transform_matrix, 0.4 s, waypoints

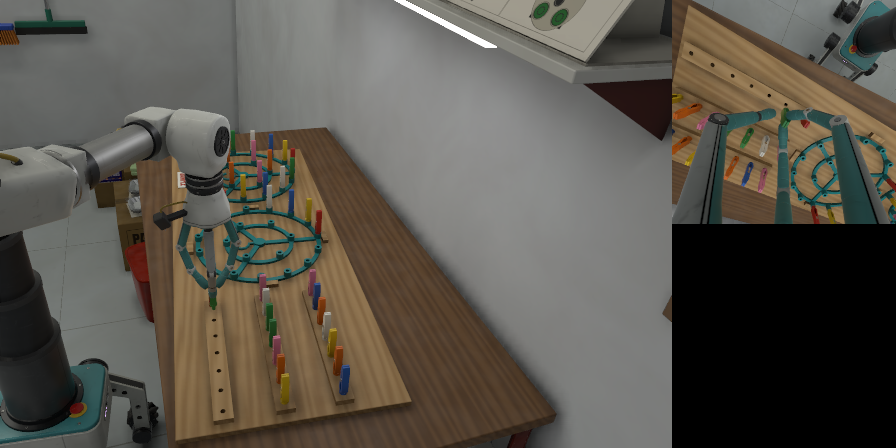R 448 -302 114, 1 0 -100, 0 100 0, 16, tips 0 -21 200, 11 4 199, -10 4 199. Base. Camera 436 -1111 769, 24 81 -54, 97 -24 7
matrix: -1.000 0.005 0.006 0.448 0.005 1.000 -0.001 -0.302 -0.006 -0.001 -1.000 0.114; gripper: 0.016; thumb: 0.000 -0.021 0.200; index: 0.011 0.004 0.199; middle: -0.010 0.004 0.199
base: 0.000 0.000 0.000

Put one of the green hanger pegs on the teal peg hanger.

matrix: -1.000 0.004 0.003 0.467 0.004 1.000 -0.001 -0.226 -0.003 -0.001 -1.000 0.171; gripper: 0.001; index: 0.004 0.004 0.197; middle: -0.004 0.003 0.197
